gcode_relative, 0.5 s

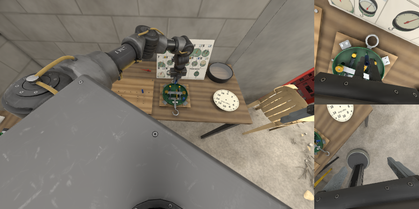R 422 -301 408, 0 0 -100, 0 -100 0, 110. L 626 217 79, 0 1 -100, 66 -75 0, 13. Base. Head 34 63. Camera 102 35 725, 37 26 -89, 56 -83 0

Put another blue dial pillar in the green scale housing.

T2 G91 G1 X0.3 Y-0.3 Z-12.4 A0.0 B0.0 C0.0 S0.0
